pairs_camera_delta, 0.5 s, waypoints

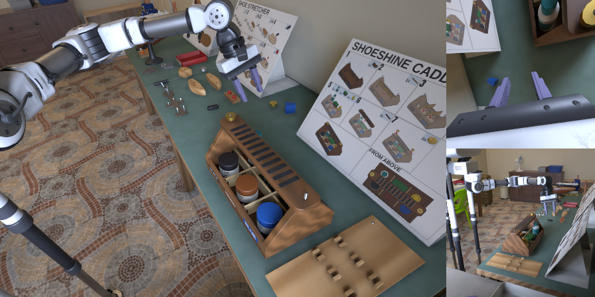R 82 -162 731, 41 76 51, -82 55 -15, 45. Base. Camera 514, -9 -75 -66

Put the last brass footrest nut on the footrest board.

position x=+31 y=-20 z=+59 rotation rx=-10.9 ry=-19.5 rz=-25.5 | base forward=+0 left=+0 turn_left=+0.0
